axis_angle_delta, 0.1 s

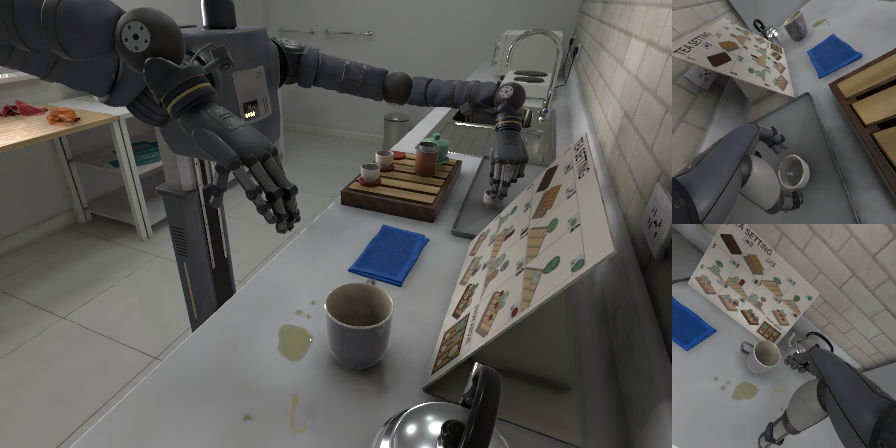R 388 -412 1124, 0 0 -100, 100 0 0, 96, tips 15 -12 123, 21 106 124, 4 106 125, -13 107 122, -28 104 102. L 667 205 957, 0 0 -100, -25 97 0, 62, tips 15 -8 124, 24 -85 125, 6 -86 126, -10 -40 66, -21 -39 60. Base. Camera 681 -808 1364, -35 80 -48, 92 40 0

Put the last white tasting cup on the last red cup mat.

right position: 0.0 0.0 0.0; thumb: 0.0 0.0 0.0
left position: 0.0 0.0 -1.5; rotation: -0.63 -0.76 0.12 0.1; gripper: 5.1; thumb: 0.0 -0.8 0.0; index: 0.0 0.9 0.0; middle: 0.0 0.8 -0.1; ring: 0.0 0.0 0.0; little: 0.0 0.0 0.0
base: 0.0 0.0 0.0
